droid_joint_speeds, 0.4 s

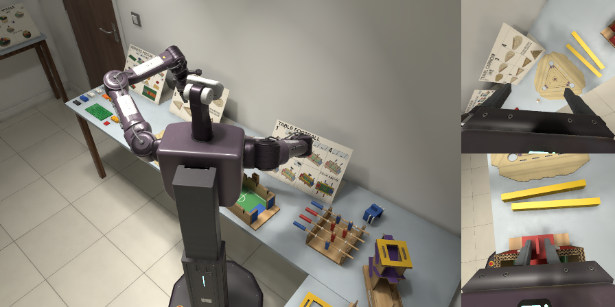R joints 58 33 -93 107 -47 -37 -87, 406 18 90, 27 34 -90, 78 -63 0, 26. L joints 122 37 -109 87 -74 7 -128, 629 199 431, 42 -2 -91, -90 -5 -42, 110. Torso joints 796. Base. Camera -909 -235 1446, 73 10 -68, 12 -99 -2

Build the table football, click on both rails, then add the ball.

[0.13, 0.21, 0.13, 0.37, -0.41, 0.01, 0.34, 0.76, 0.00, 0.00, 0.00, 0.00, 0.00, 0.00, 0.00, 0.00, 0.000, 0.000, 0.000, 0.000]
